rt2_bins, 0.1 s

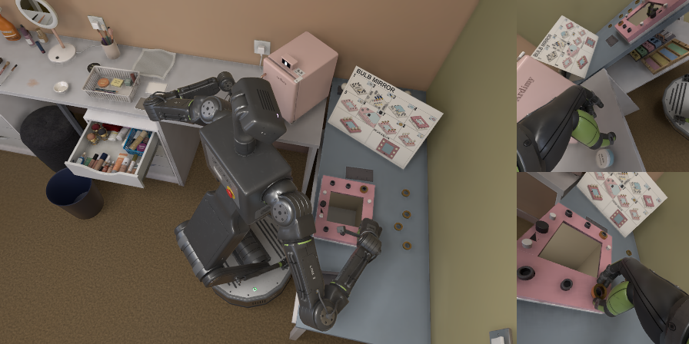R 328 -339 67, 2 2 -100, 87 50 3, 27, tips 14 25 124, 23 66 126, 6 66 125, -10 43 56, -22 42 51. L 253 339 138, 0 0 -100, -78 63 0, 37, tips 15 -12 124, 15 -82 125, 6 -44 74, -9 -41 66, -21 -39 60. Base. Camera -281 -530 1441, 27 41 -87, 84 -55 0

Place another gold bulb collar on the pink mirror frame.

0 128 129 126 128 128 128 224 128 128 128 128 128 128 128 128 128 128 128 128 128 128 128 128 128 128 128 128 128 158 128 128 128 128 128 128 128 128 128 128 128 128 128 128 128 128 128 128
